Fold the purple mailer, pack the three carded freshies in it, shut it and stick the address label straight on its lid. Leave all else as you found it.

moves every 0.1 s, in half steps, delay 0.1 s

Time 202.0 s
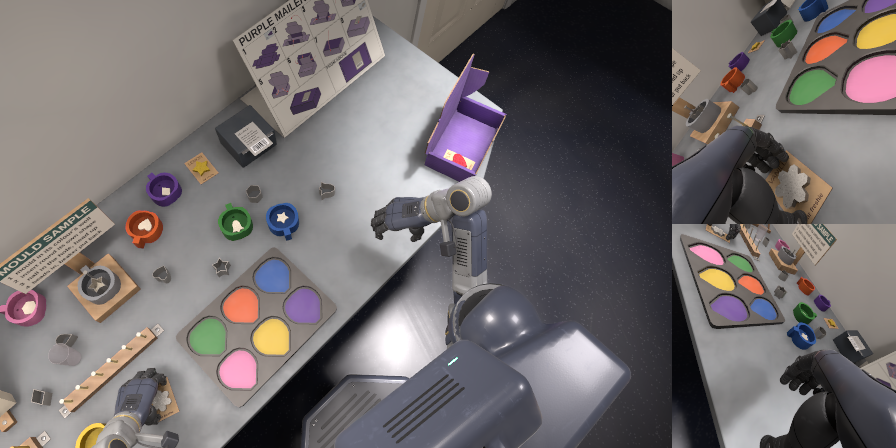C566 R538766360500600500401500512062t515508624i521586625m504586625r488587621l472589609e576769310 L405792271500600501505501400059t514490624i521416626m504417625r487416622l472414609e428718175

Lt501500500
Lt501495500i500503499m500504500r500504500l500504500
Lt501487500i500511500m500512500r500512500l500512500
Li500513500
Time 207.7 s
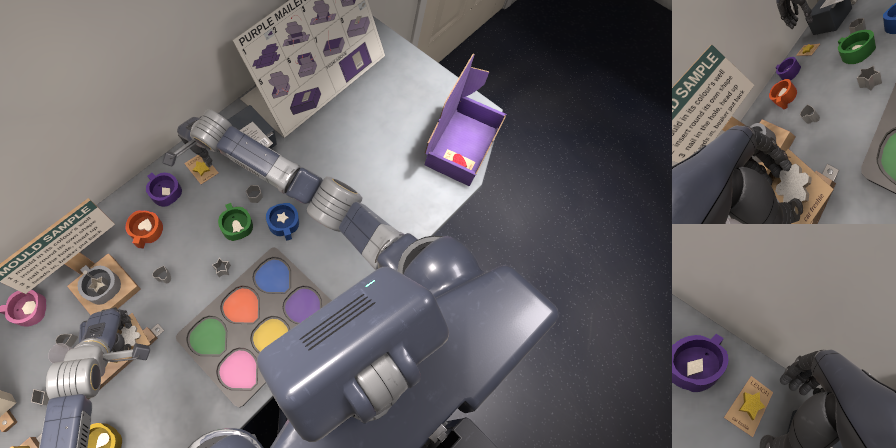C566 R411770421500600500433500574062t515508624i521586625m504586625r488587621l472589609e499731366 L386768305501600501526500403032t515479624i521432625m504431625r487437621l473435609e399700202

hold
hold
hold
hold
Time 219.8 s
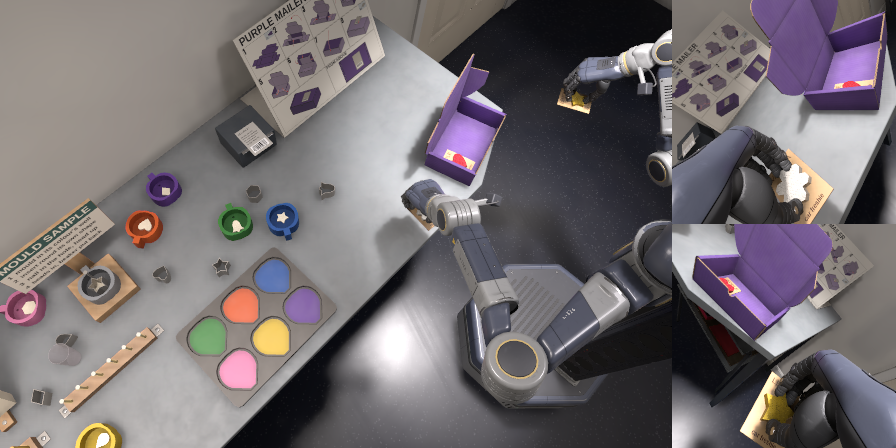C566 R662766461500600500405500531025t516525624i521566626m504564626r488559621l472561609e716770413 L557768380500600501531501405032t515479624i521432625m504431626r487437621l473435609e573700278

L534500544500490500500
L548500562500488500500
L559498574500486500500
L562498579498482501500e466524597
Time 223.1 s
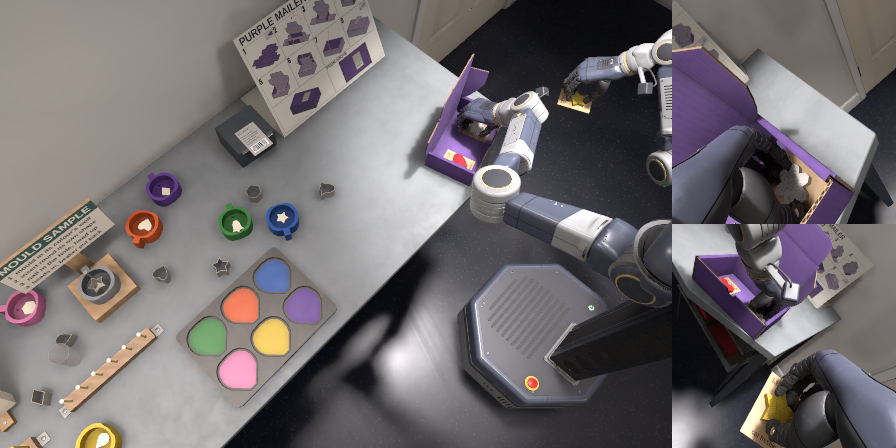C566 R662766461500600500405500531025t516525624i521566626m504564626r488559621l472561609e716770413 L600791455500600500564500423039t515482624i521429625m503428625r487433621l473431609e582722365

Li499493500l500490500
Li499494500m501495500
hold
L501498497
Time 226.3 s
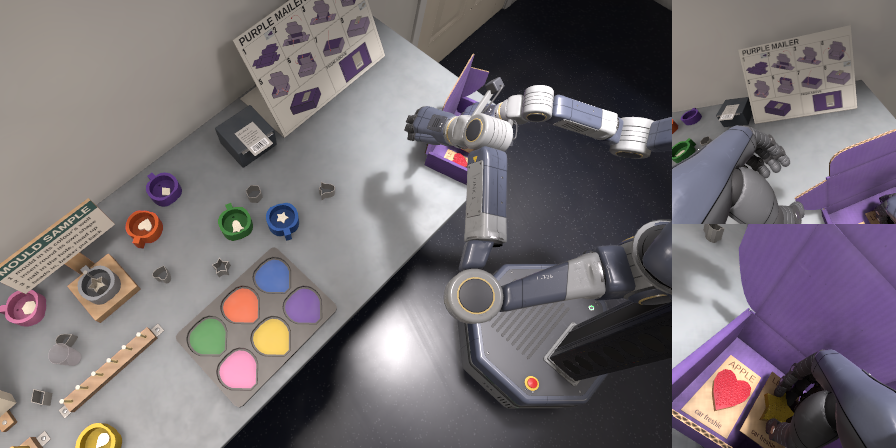C566 R592789441500600500410500545024t516525624i522565626m504564626r488557621l473559609e690763426 L558738416518591536589500454043t515482624i521424625m504423625r487423621l473421609e562709308

R504512499
hold
R503502501
hold
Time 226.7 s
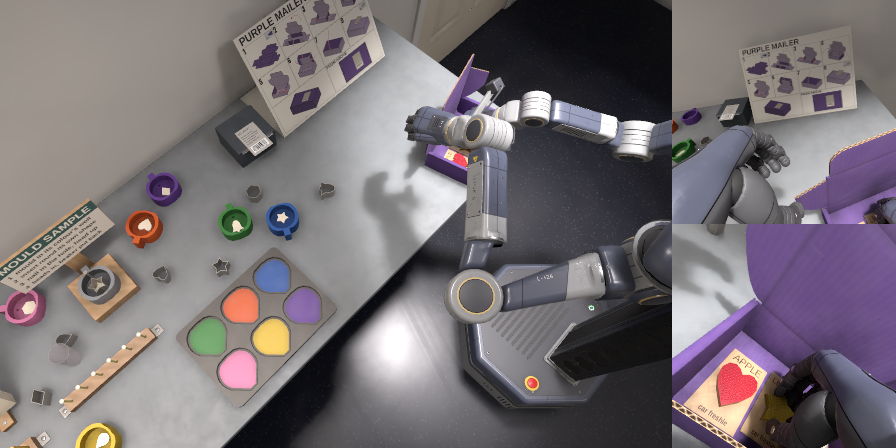C566 R592791441500600500410499545024t516525624i522565626m504563626r488557621l473559609e691763425 L558738416518591536589500454043t515482624i521424625m504424625r487423621l473421609e562709308

hold
hold
hold
hold
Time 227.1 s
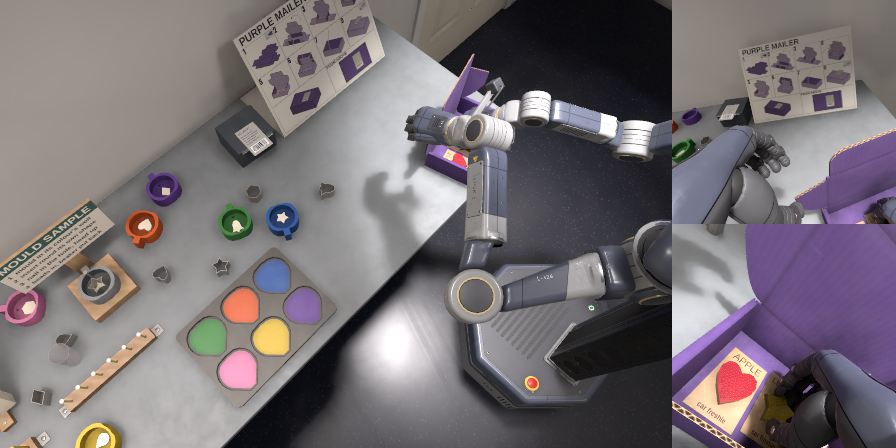C566 R592791441500600500410499545024t516525624i522565626m504563626r488557621l473559609e691763425 L558738416518591536589500454043t515482624i521424625m504424625r487423621l473421609e562709308

hold
hold
hold
hold
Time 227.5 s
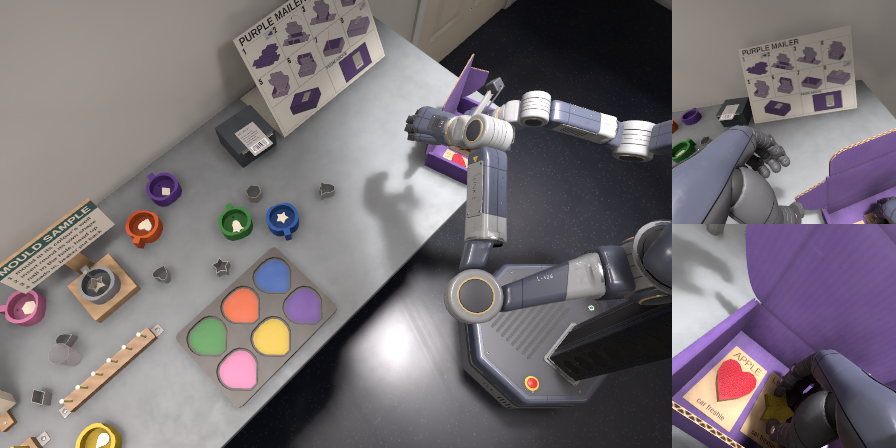C566 R592791441500600500410499545024t516525624i522565626m504563626r488557621l473559609e691763425 L558738416518591536589500454043t515482624i521424625m504424625r487423621l473421609e562709308

hold
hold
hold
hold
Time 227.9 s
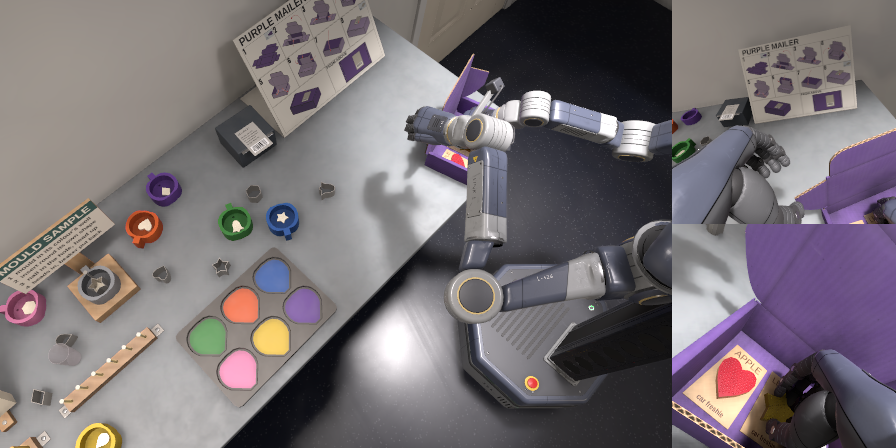C566 R592791441500600500410499545024t516525624i522565626m504563626r488557621l473559609e691763425 L558738416518591536589500454043t515482624i521424625m504424625r487423621l473421609e562709308

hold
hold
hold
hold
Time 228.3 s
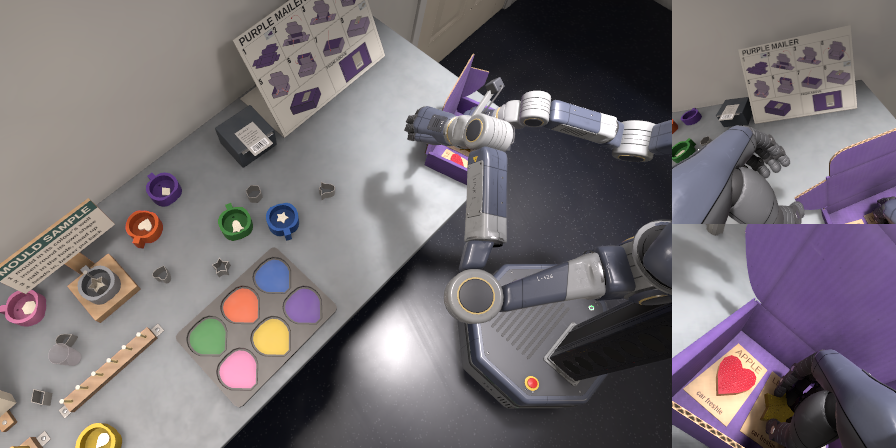C566 R592791441500600500410499545024t516525624i522565626m504563626r488557621l473559609e691763425 L558738416518591536589500454043t515482624i521424625m504424625r487423621l473421609e562709308

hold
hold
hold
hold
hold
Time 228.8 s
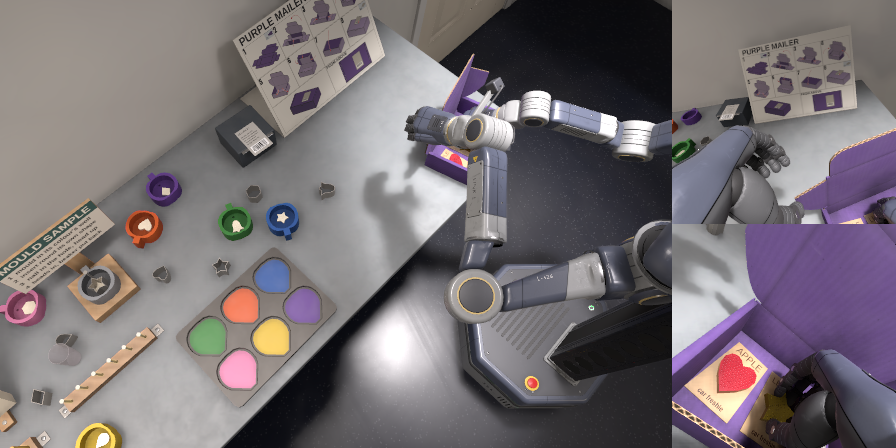C566 R592791441500600500410499545024t516525624i522565626m504563626r488557621l473559609e691763425 L558738416518591536589500454043t515482624i521424625m504424625r487423621l473421609e562709308

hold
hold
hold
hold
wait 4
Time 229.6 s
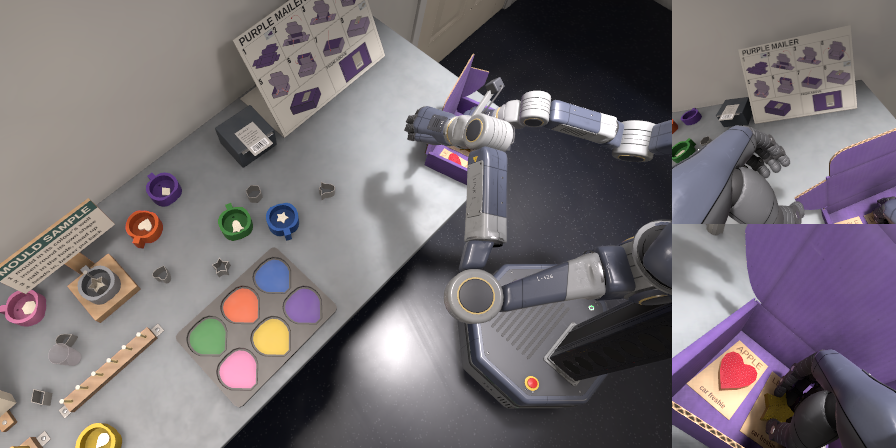C566 R592791441500600500410499545024t516525624i522565626m504563626r488557621l473559609e691763425 L558738416518591536589500454043t515482624i521424625m504424625r487423621l473421609e562709308

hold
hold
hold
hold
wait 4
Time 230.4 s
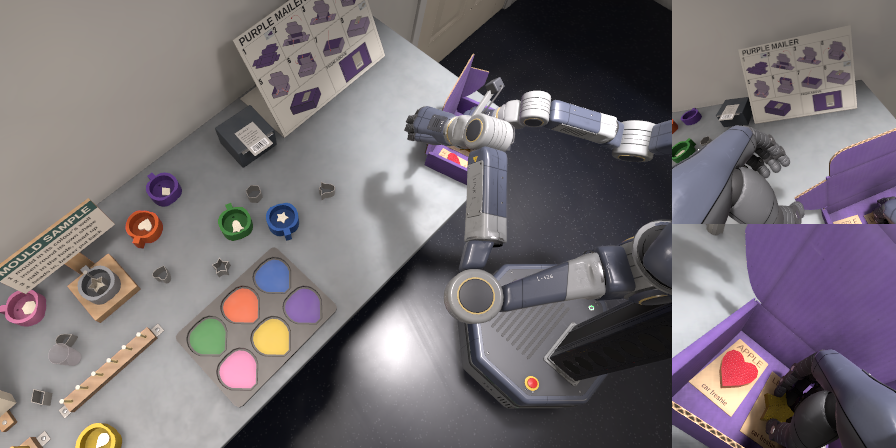C566 R592791441500600500410499545024t516525624i522565626m504563626r488557621l473559609e691763425 L558738416518591536589500454043t515482624i521424625m504424625r487423621l473421609e562709308

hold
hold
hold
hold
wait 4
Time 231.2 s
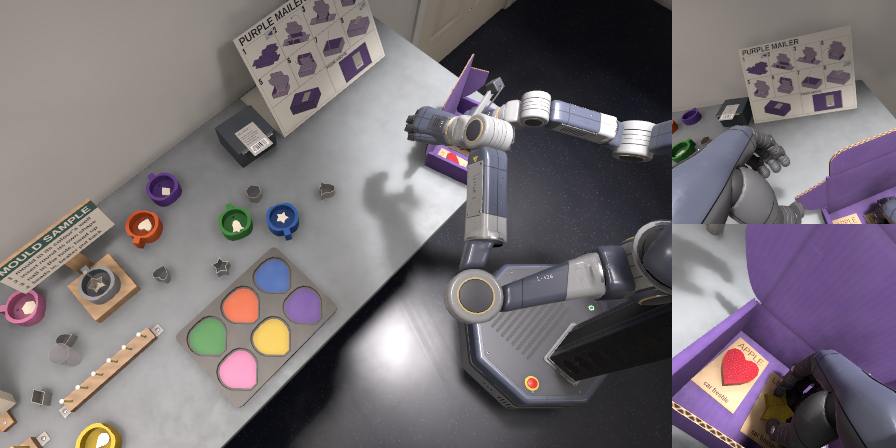C566 R592791441500600500410499545024t516525624i522565626m504563626r488557621l473559609e691763425 L558738416518591536589500454043t515482624i521424625m504424625r487423621l473421609e562709308

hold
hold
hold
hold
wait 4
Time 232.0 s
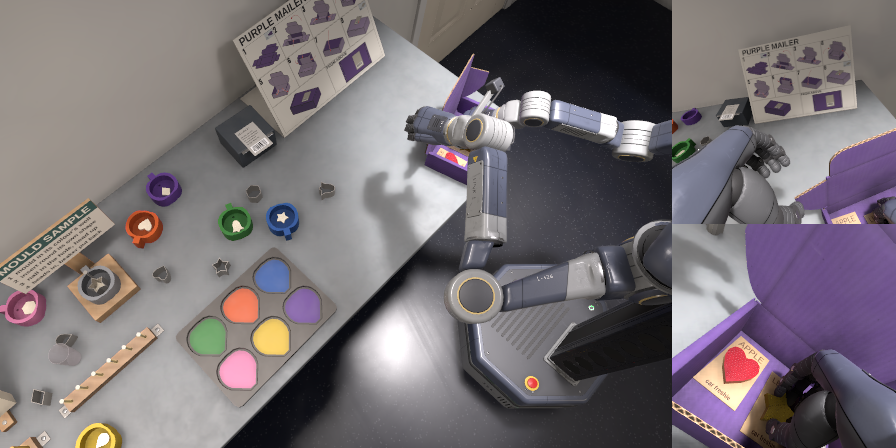C566 R592791441500600500410499545024t516525624i522565626m504563626r488557621l473559609e691763425 L558738416518591536589500454043t515482624i521424625m504424625r487423621l473421609e562709308

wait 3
Rt502516496m501495498
hold
hold
Rt501511498i499491498m501497499 Lt500495500i500505500m500506500r500505500l500505500
Rt500503500i500498500m500499500 Lt500489500i500511500m500512500r500512500l500511500
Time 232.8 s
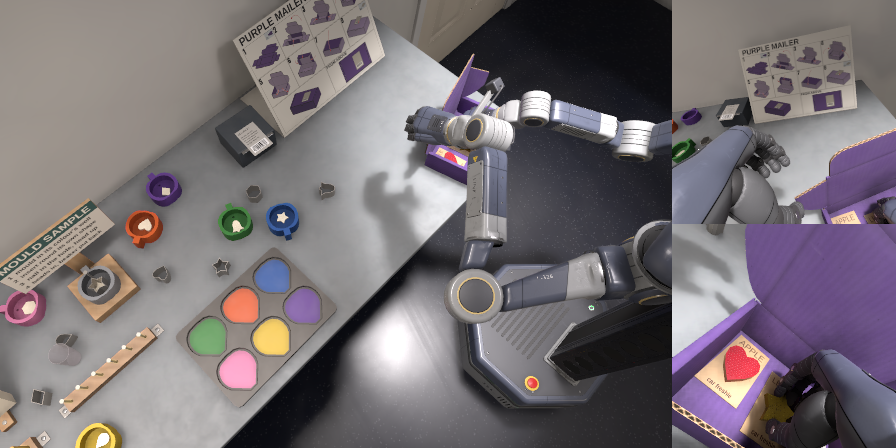C566 R592791441500600500410500545024t516525625i522565626m504563626r488557621l473559609e691763425 L558738416518591536589500454042t515481624i521425625m504425625r487424621l473422610e562709308

Rt500499500i500501500m500501500r500501500l500501500 Lt500495500i500505500m500505500r500505500l500505500
Rt500498500i500502500m500503500r500503500l500503500 Lt500495500i500502500r500505500l500505500
Rt500497500i500504500m500504500r500504500l500504500 Li500504500m500503500r500503500l500504500
Rt500495500i500506500m500507500r500508500l500508500 Lt500497500i500504500
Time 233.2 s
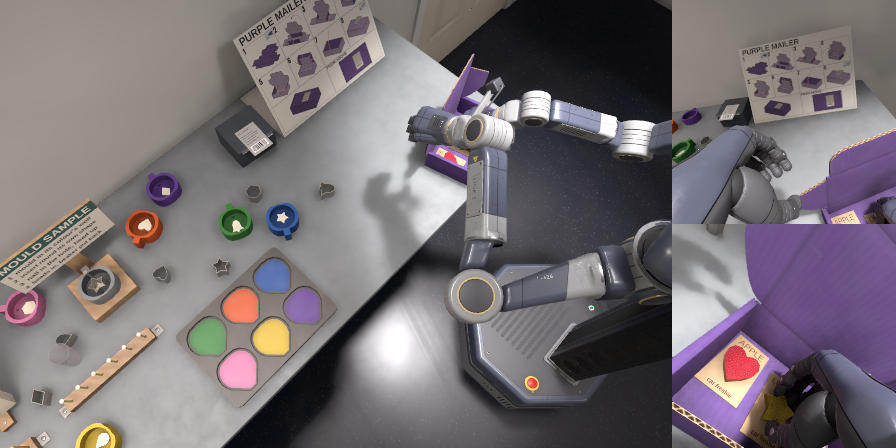C566 R592791441500600500410499545029t516523625i522567626m504566626r488559621l473561609e691763425 L558738416518591536589500454028t515474624i521432625m504431625r487433621l472431610e562709308

Rt500494499i499508499m500509499r500510500l500510500 Lt500497500i500504500
Rt499494499i498507499m501508499r500511500l500510500 Lt500494499i500502500m500501500
Ri498505499r500509500l500508500 Lt500501500i501500500m500501500
Rt499497500m501500500 Lt500498500i500501500
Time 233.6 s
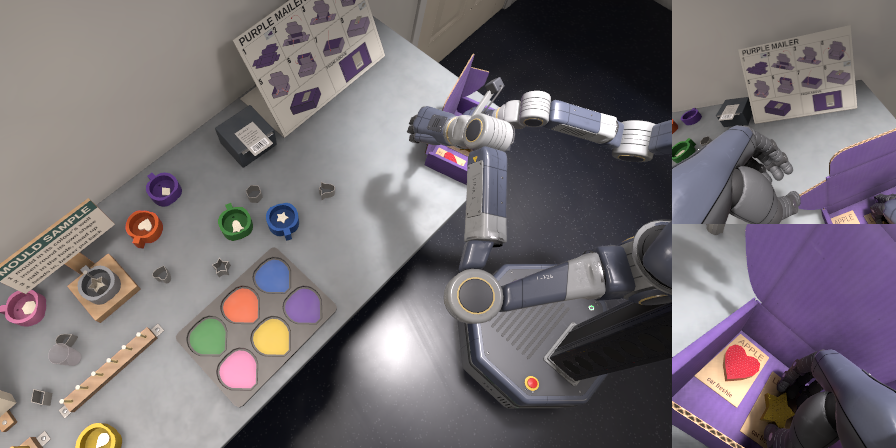C566 R592791441500600500410500545042t515518624i521574625m504575625r488571621l473573609e691763425 L558738416518591536589500454019t515470624i521436625m504435625r487435621l472433610e562709308

R504496499t500501500i500502500m500501500 Lt500502501
R504486499t500509500i500497500m500498500e498494511 L502498499t500496499i500502499
R503470498t501517498i500493500m500497500 Lt500501500i500499500
R503450498t501518497i500491499m500496499 L503498498i500499500
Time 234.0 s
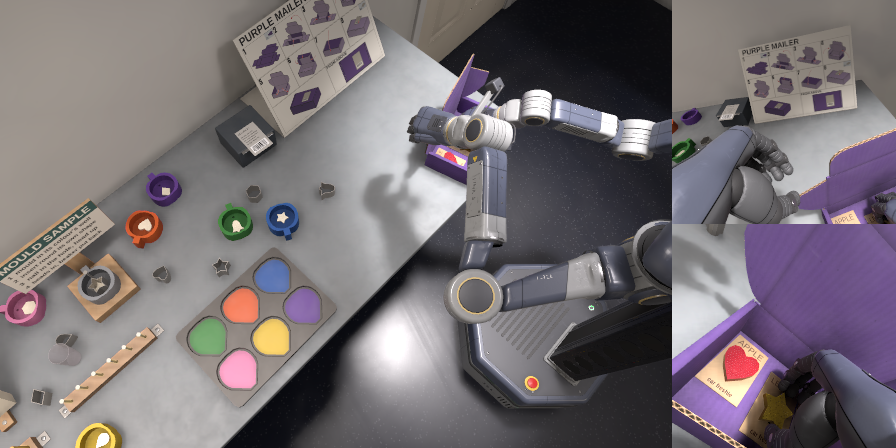C566 R593788441500600500411500545033t515525623i520573625m504574625r488574621l473575609e691762427 L558738416518591536589500454018t515469624i521437625m504436625r487435621l472433610e562709308

R504434495t500496501i501500501m500499500 Lt500502501
R505424497498500501500
R508422502497500502500
R516420513489500505500
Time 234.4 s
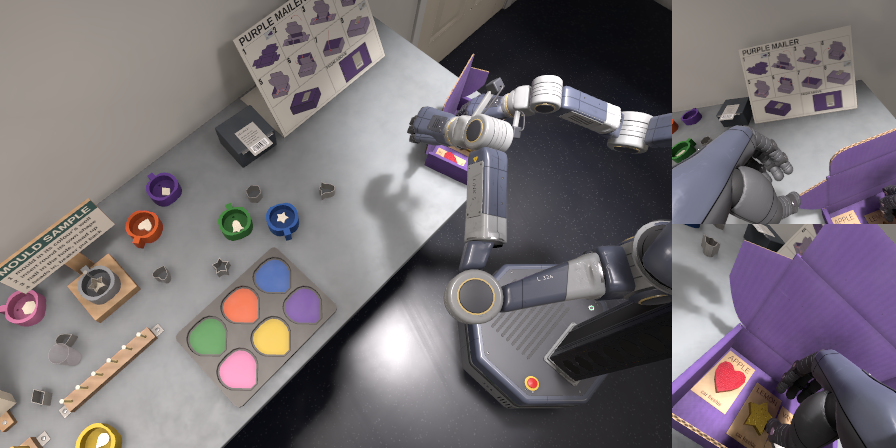C566 R593773441499600499411499545035t515523624i521572626m504572625r488574621l473575609e686759431 L558738416518591536589500454020t515471625i521436625m504436625r487435621l472433610e562709308

R524416522479500509500
R530414528474498512500
R531416532473498513500e503476534
R527422537471500514500
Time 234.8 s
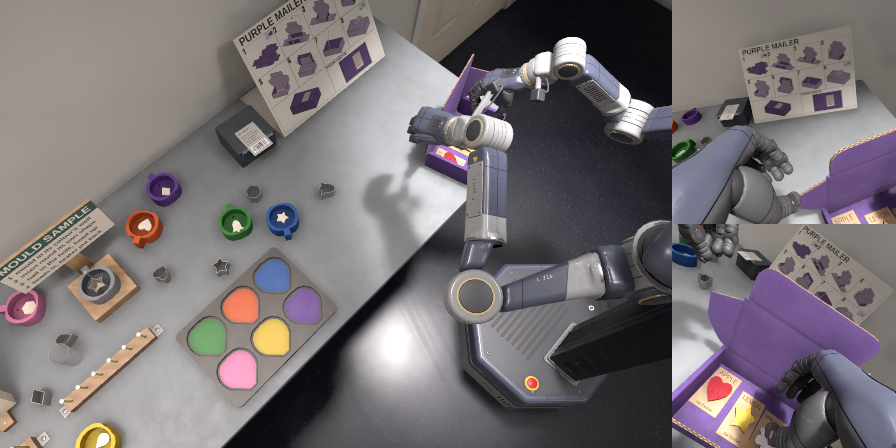C566 R598754446491598482410500544036t515521624i521573626m504573625r488574621l473575609e686754437 L558738416518591536589500454020t515471625i521436625m504436625r487435621l472433610e562709308

R519430543471500514500
R508438548469500515500
R498446552469502515500
R489456555469502515500
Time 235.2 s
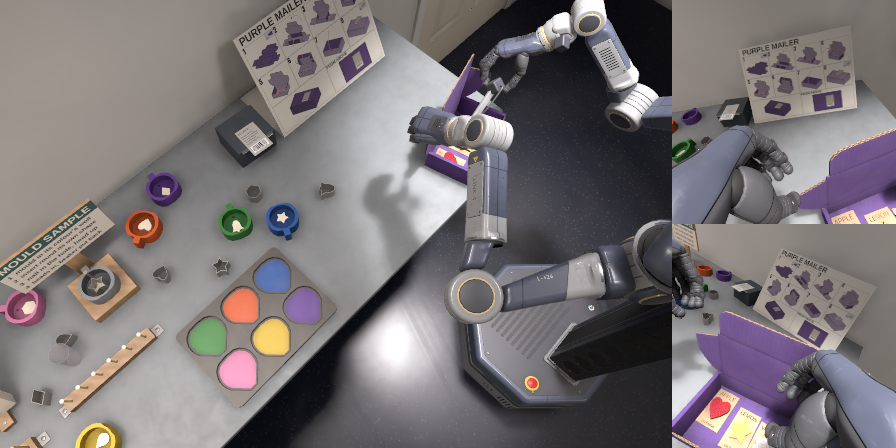C566 R600740456480589460410499544036t515521624i521573626m504573625r488574621l473575609e685749443 L558738416518591536589500454020t515471625i521436625m504436625r487435621l472433610e562709308

R484462559469502515500
R479466559469504515500
R478468558471504517500
R480468557472504516500
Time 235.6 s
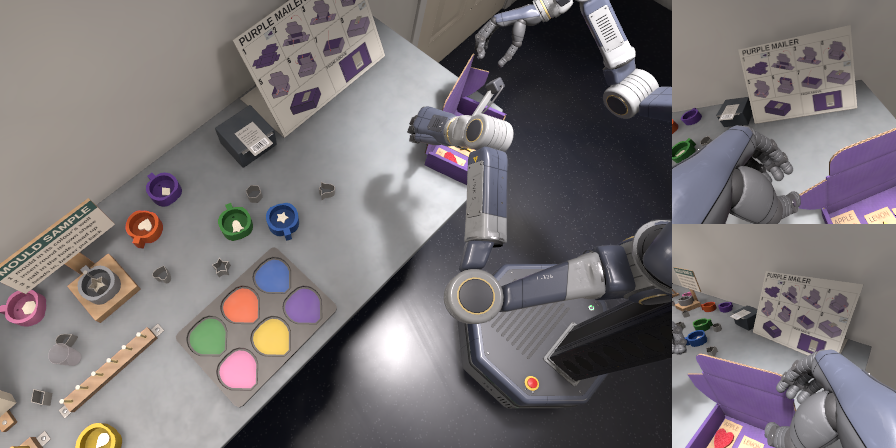C566 R595732468469574441411499546036t515521624i521573626m504573625r488574621l473575609e681742448 L558738416518591536589500454020t515471625i521436625m504436625r487435621l472433610e562709308

R482470553476504514500
R487478538481502511500
R493486522487502506500
hold
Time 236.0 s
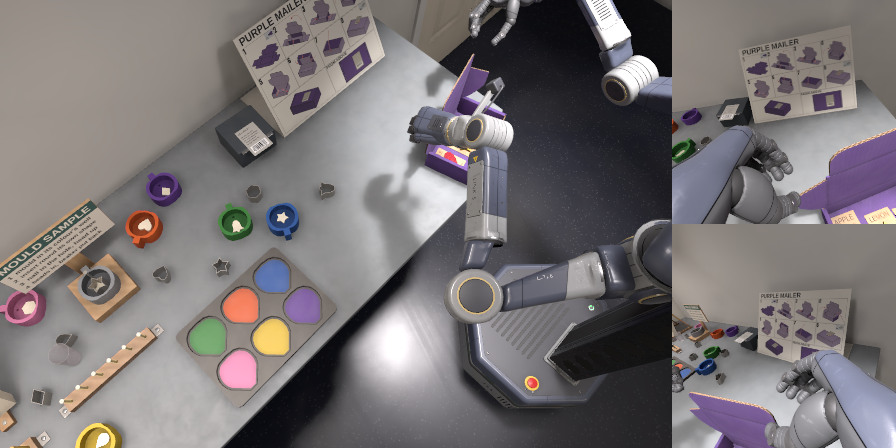C566 R591726477463562431412500548036t515521624i521573626m504573625r488574621l473575609e678735451 L558738416518591536589500454020t515471625i521436625m504436625r487435621l472433610e562709308

hold
hold
hold
R498504494t500505500i500494500m500496501r500495500l500496500 L502508503
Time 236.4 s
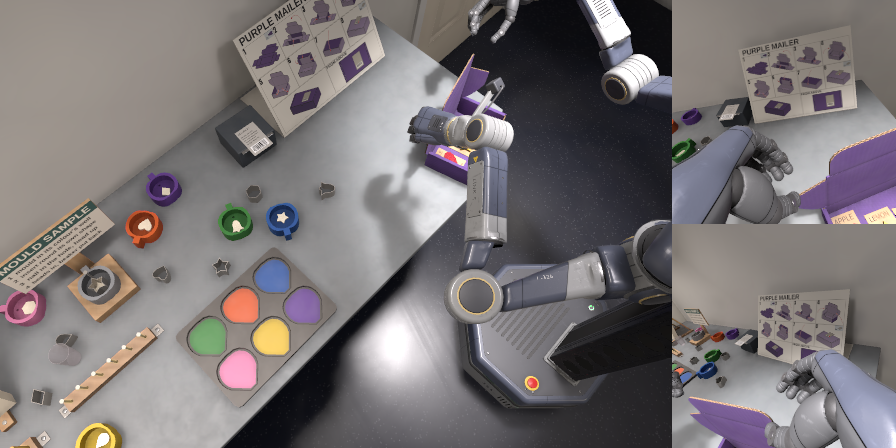C566 R591726477462562431412500548036t515521624i521573626m504573625r488574621l473575609e678735451 L558738416518591536589500454020t515471625i521436625m504436625r487435621l472433610e562709308

R494510487 L504520507
R489520476501500502500t500505500i500494500m500495500r500495500l500496500 L509534513
R486526468t500504500i500496500m500495500r500495500l500495500 L511544517e502522518
R486526468i500497499m500498499 L513544516e502518513
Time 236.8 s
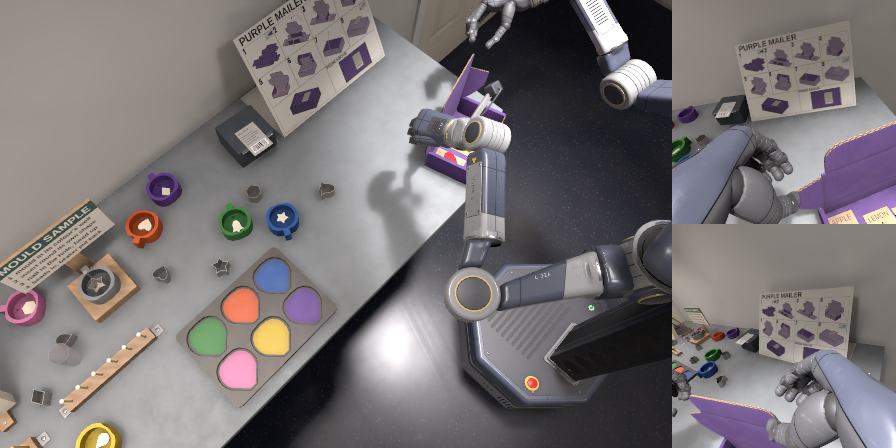C566 R588730473462562431412499548024t515527624i521566626m504567626r488568621l473570609e678739448 L559745419518591536589500454020t515471625i521436625m504436625r487435621l472433610e563712310

R488522472t500508498i499495498m500497499 L512540514
R489520473t500502500i500498500m500499500 L509536513
R489520476t500507498i500496499m500497499 L509532513
R491516479t501510497i500494499m500496499 L507526510
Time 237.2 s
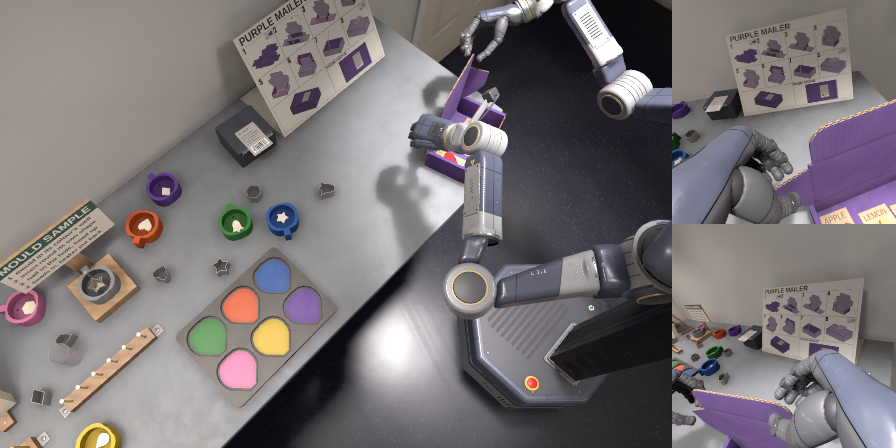C566 R585735467462562431412499548016t515532624i521562625m505565625r488565621l473567609e678743444 L561753422518591536589500454020t515471625i521436625m504436625r487435621l472433610e564717313

R493512483t500497501i500502501m499500501 L506520506
Ri500505501m499501501 L504510502
Rt499492502m500502501
Ri500502500
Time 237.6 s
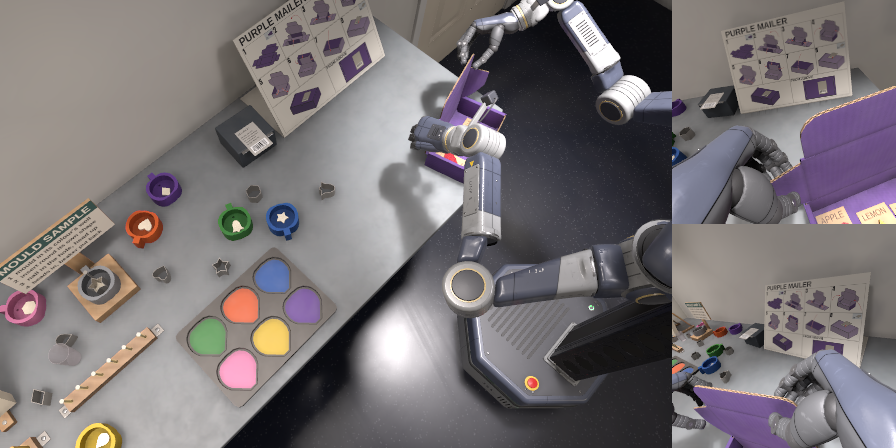C566 R584737465462562431412499548019t515530624i521564625m504564625r488565621l473567609e677745443 L561756423518591536589500454020t515471625i521436625m504436625r487435621l472433610e564719314

hold
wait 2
R501498497
L502496499
hold
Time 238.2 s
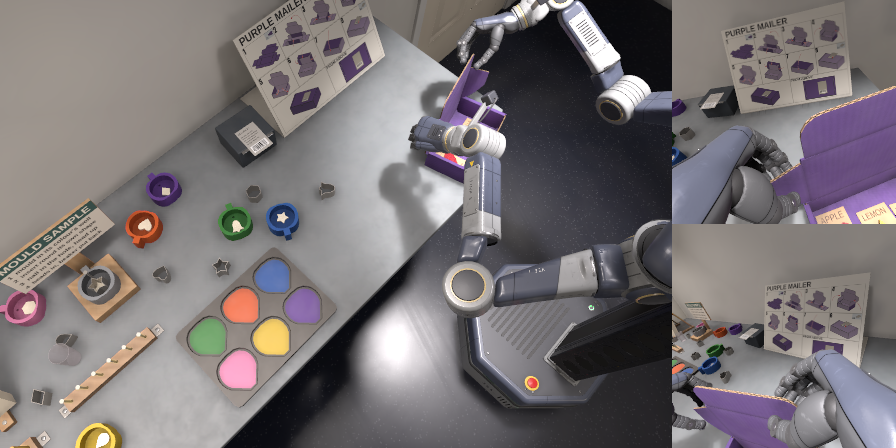C566 R584737465462562431412499548020t515529624i521564625m504564625r488565621l473567609e677745443 L561756423518591536589500454020t515471625i521436625m504436625r487435621l472433610e564719314

R503498498 L502498499
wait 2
Rt500505500i500496500m500495500r500495500l500495500 Lt500494500i500504500m500505500r500504500l500506500
hold
R502498499i500495500m500495500r500495500l500495500 Lt500494500i500504500m500505500r500505500l500506500
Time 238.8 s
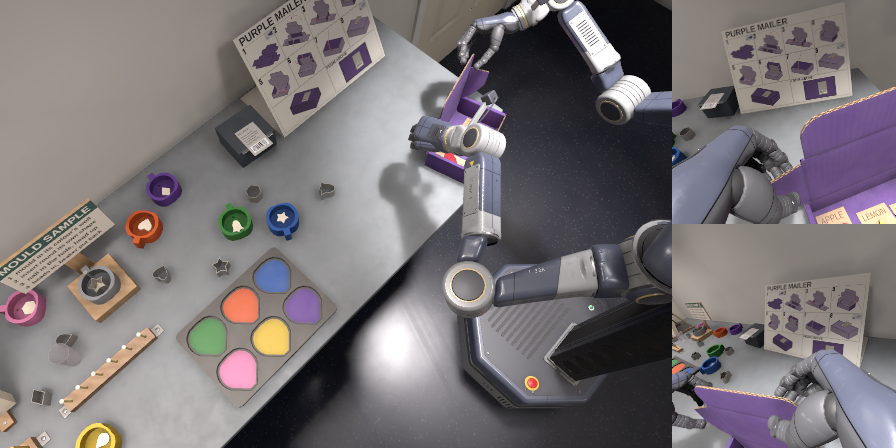C566 R584737465462562431412499548016t515531624i521562625m504562626r488563622l472565609e677745443 L561756423518591536589500454016t515469625i521437625m504438625r487437621l472436610e564718314

Rt500504500i500495500m500494500r500495500l500495500 Lt500494500i500504500m500505500r500505500l500506500
Rt500503500i500495500m500495500r500495500l500495500 Lt500495500i500504500m500505500r500505500l500506500
Rt500504500i500495500m500494500r500495500l500494500 Lt500495500i500504500m500505500r500505500l500506500
Rt500504500i500495500m500494500r500495500l500494500 Lt500494500i500504500m500505500r500505500
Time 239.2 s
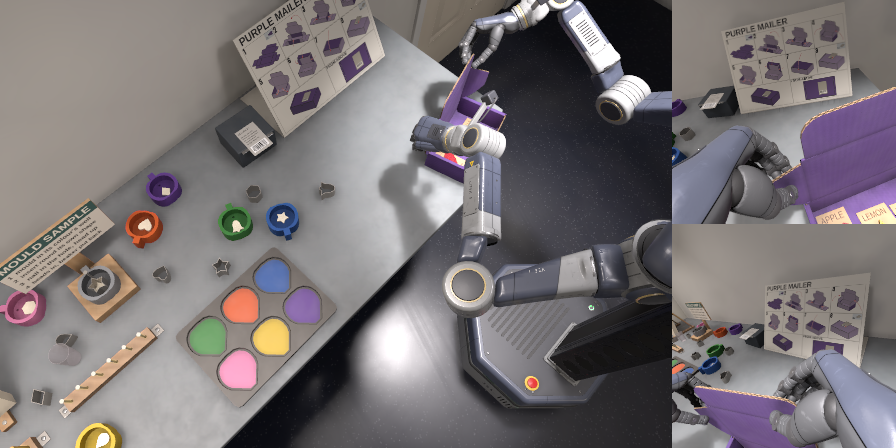C566 R584737465462562431412499548005t515536624i521557625m504556626r488557622l472558609e677745443 L561756423518591536589500454003t515462625i521442625m504444625r487443621l472444610e564719314

Rt500504500i500495500r500495500 Lt500498499i500504500m500501499r500505500
Rt499500500i500498500m500499499r500495500l500496500 Lt500499499i500505500m500500499
Rt501508497i499496498m500498498r500495500l500496500 Lt500496499i500502500m500502499r501501500l500502499
Rt502517493i499493496m500496497r500498499 Lt501487496i500503498m500504499r501502499l500503500
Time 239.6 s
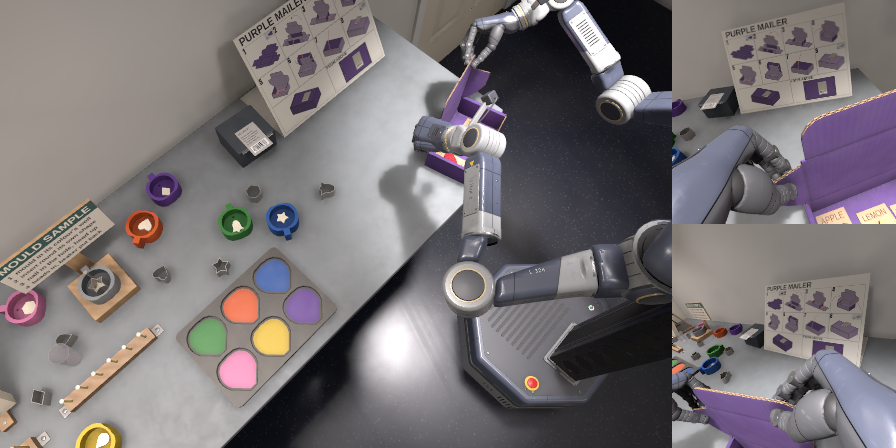C566 R584737465462562431412499548001t515537625i521553626m504552626r488551622l472553610e677745443 L561756423518591536589500454001t515462625i521446626m504446625r487447622l472447610e564718314

Rt503522490i499491495m500495497r500497498 Lt502479492i500506496m500506498
Rt502521491r501496498 Lt502475489i499510495m500507497r500503499
Rt502519492i499490496m500494497r501496498l501499500 Lt502477491
R503498498502500503500
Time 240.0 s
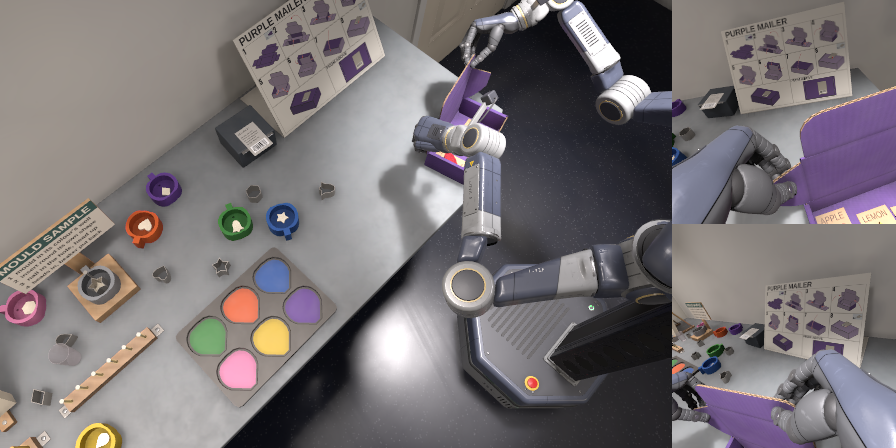C566 R584737465462562431412499548000t515540623i521553625m504552625r487551622l472550609e677745443 L561756423518591536589500454000t515458624i521445625m504446625r487447622l472449610e564719314

R508498497505500511500 Lr501503499
R511498495509500518500r500498499
R514498493515500526500
R518498491517500532500
